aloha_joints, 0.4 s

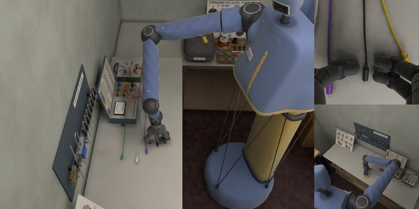R joints 76 22 -108 97 -69 -16 -11, 664 -20 807, -1 0 -100, -100 7 1, 22, tips 0 -23 159, 15 22 160, -15 22 160. Torso joints 860. Base. Camera 898 1048 2503, -14 -62 -77, -97 24 -2
[1.327, 0.376, -1.884, 1.697, -1.200, -0.274, -0.200, 0.15, 0.000, -0.023, 0.159, 0.015, 0.022, 0.160, -0.015, 0.022, 0.160, 0.860, 0.000, 0.000, 0.000]

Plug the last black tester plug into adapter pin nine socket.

[1.319, 0.374, -1.887, 1.688, -1.193, -0.279, -0.207, 0.15, 0.000, -0.023, 0.159, 0.015, 0.022, 0.160, -0.015, 0.022, 0.160, 0.860, 0.000, 0.000, 0.000]
